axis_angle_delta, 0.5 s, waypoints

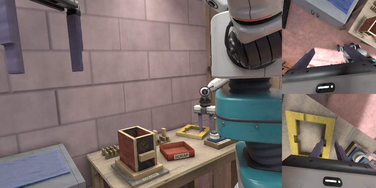R 205 -544 23, 0 0 -100, -97 26 0, 50. L 416 405 450, 0 0 -100, 0 -100 0, 128. Base. Camera 127 675 431, 38 -92 -12, -92 -37 -6

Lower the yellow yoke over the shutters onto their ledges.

right position: 0.0 0.0 0.0; rotation: 0.08 -1.00 -0.04 0.2; gripper: 1.0
left position: 0.0 0.0 0.0
base: 0.0 0.0 0.0
